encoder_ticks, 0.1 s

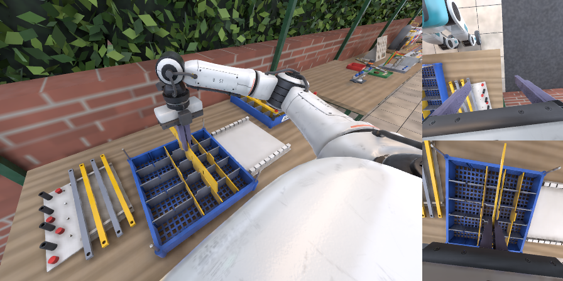R joints 83 42 -74 100 -91 103 62, 460 -199 191, -3 -1 -100, -8 -100 1, 3. L joints 122 77 -96 116 107 -109 41, 351 370 298, 0 0 -100, 0 100 0, 128. Torso joints 385. Base. Head -38 44. Camera 134 -51 558, 56 -45 -70, -62 -78 0
2997,2524,1205,3187,1008,3225,2757,3,3435,2930,951,3364,3271,807,2513,128,385,0,0,2048,1610,2551

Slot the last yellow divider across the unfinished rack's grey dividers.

2990,2415,1190,3147,991,3207,2823,0,3435,2930,951,3364,3271,807,2512,128,385,0,0,2048,1610,2551
